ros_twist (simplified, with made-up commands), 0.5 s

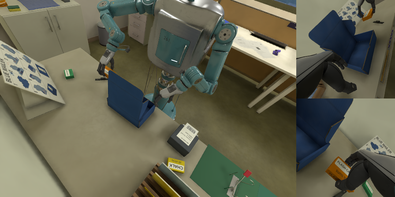R 445 -250 134, 1 0 -100, 100 -3 1, 53, tips 15 13 124, 21 81 125, 4 81 125. L 424 152 142, 0 0 -100, -81 58 0, 60, tips 15 -9 125, 21 -84 126, 4 -84 125. Base. Camera 902 276 728, -58 -27 -77, -56 81 15

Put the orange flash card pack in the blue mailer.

right_twist: {linear: {x: -0.082, y: 0.193, z: -0.007}, angular: {x: 0.00, y: -0.01, z: 0.01}}
right_gripper: {position: 0.038}
right_thumb: {thumb_x: 0.000, thumb_y: 0.000, thumb_z: 0.000}
right_index: {index_x: 0.000, index_y: 0.000, index_z: 0.000}
right_middle: {middle_x: 0.000, middle_y: 0.000, middle_z: 0.000}
left_twist: {linear: {x: 0.000, y: 0.000, z: 0.000}, angular: {x: 0.00, y: 0.00, z: 0.00}}
left_gripper: {position: 0.060}
left_thumb: {thumb_x: 0.000, thumb_y: 0.000, thumb_z: 0.000}
left_index: {index_x: 0.000, index_y: 0.000, index_z: 0.000}
left_middle: {middle_x: 0.000, middle_y: 0.000, middle_z: 0.000}
cmd_vel: {linear: {x: 0.000, y: 0.000}, angular: {z: 0.000}}
